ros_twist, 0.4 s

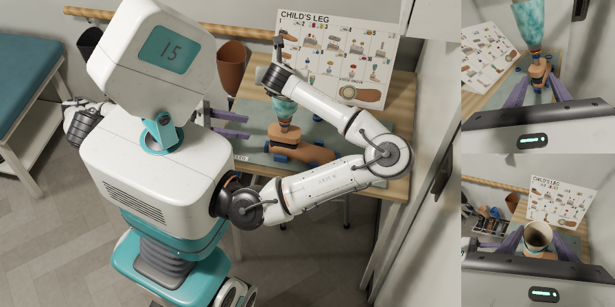R 469 -117 360, 69 25 -68, 34 -94 0, 77. L 401 -13 159, 52 -77 -37, -83 -56 0, 56. Base. Camera -400 -527 1285, 49 35 -80, 51 -86 -7

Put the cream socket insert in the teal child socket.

right_twist: {linear: {x: 0.000, y: 0.000, z: -0.019}, angular: {x: 0.00, y: 0.00, z: 0.00}}
right_gripper: {position: 0.073}
left_twist: {linear: {x: 0.000, y: 0.000, z: 0.000}, angular: {x: 0.00, y: 0.00, z: 0.00}}
left_gripper: {position: 0.056}
cmd_vel: {linear: {x: 0.000, y: 0.000}, angular: {z: 0.000}}
